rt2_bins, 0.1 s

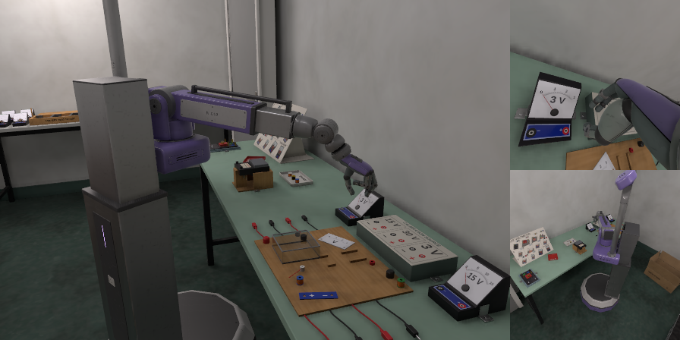R 321 -631 122, 0 0 -100, 50 -87 0, 30, tips 15 25 122, 23 70 123, 7 70 123, -8 31 78, -18 32 70. Base. Camera -777 -1274 606, 67 68 -31, 71 -71 -4

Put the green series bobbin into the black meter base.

0 112 113 125 128 128 120 172 128 128 128 128 128 128 128 128 128 128 128 128 128 128 128 128 128 128
